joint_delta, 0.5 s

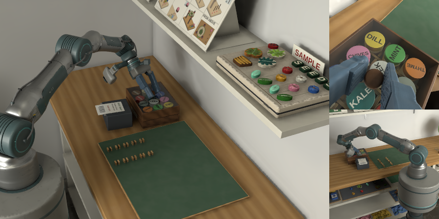R joints -3 66 51 -42 82 -57, 726 -134 99, -19 -67 -72, -96 29 -2, 25. Torso joints 180. Base. Camera -811 -1006 1201, 74 39 -56, 47 -88 1

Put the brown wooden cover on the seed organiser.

R500504498500499501475 B500500500
